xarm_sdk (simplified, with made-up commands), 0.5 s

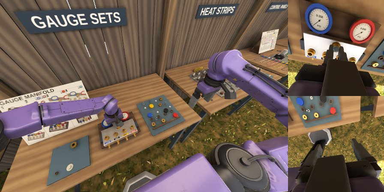R 303 -417 274, 0 0 -100, 0 -100 0, 94. L 465 6 75, 0 0 -100, 10 -100 0, 19. Base. Camera 124 -32 644, 64 -28 -72, -40 -92 0
right.set_servo_cartesian([302.8, -416.6, 273.7, -180.0, 0.0, 0.0])
right.set_gripper_position(850)
left.set_servo_cartesian([465.4, 6.4, 74.5, -179.8, 0.0, 5.6])
left.set_gripper_position(169)
base.move(0.0, 0.0, 0.0)

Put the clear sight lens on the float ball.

right.set_servo_cartesian([302.7, -416.5, 273.7, -180.0, 0.0, 0.0])
left.set_servo_cartesian([465.5, 6.3, 74.4, -179.9, 0.0, 5.6])
left.set_gripper_position(395)
